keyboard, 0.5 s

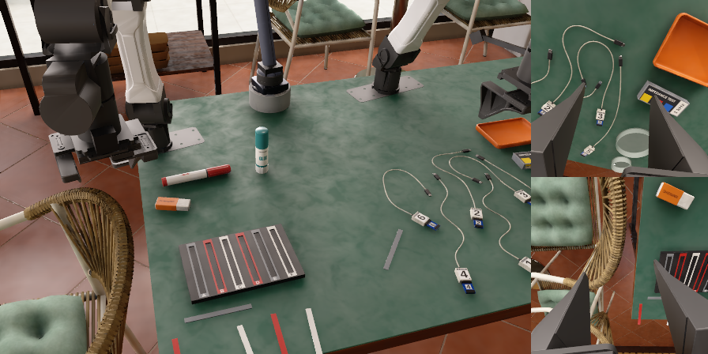R -242 457 606, 0 100 -1, 89 1 45, 75. L 450 491 841, -4 100 3, 91 3 41, 75. Camera 610, 0 62 79, 100 0 0

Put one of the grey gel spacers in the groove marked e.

R> d28 f11 s18 k1 q10 l1 x21
